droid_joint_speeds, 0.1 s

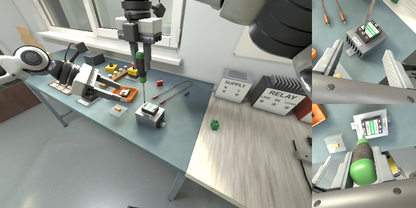R joints 115 -11 -92 49 -67 101 -98, 463 91 248, 0 0 -100, -36 -93 0, 29. L joints 76 76 -71 116 121 -51 -40, 430 181 164, 28 -76 -59, -94 -35 0, 64. Torso joints 377. Base. Head 6 42. Camera 123 9 397, 74 8 -67, 11 -99 0

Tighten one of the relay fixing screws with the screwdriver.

[-0.09, 0.02, 0.19, 0.04, -0.17, 0.05, -2.07, 0.83, 0.00, 0.00, 0.00, 0.00, 0.00, 0.00, 0.00, 0.42, 0.000, 0.000, 0.000, 0.00, 0.00, 0.00]
